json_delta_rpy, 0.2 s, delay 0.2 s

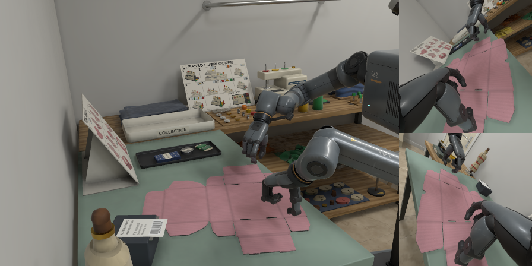R 538 -75 64, 8 5 -100, 67 73 9, 32, tips 17 13 110, 27 80 111, 6 44 75, -13 40 67. L 568 240 66, 5 -7 -100, -52 85 -9, 32, tips 17 -13 110, 27 -79 111, 6 -44 75, -13 -40 67. Base. Camera 865 1033 581, -11 -94 -33, -99 14 -5

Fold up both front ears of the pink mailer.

{"right": {"position": {"x": -6.4, "y": -0.6, "z": -2.3}, "rotation": {"roll": 0.1, "pitch": 0.0, "yaw": 0.2}}, "left": {"position": {"x": -5.8, "y": 1.3, "z": -2.2}, "rotation": {"roll": -0.1, "pitch": -0.1, "yaw": -0.2}}}
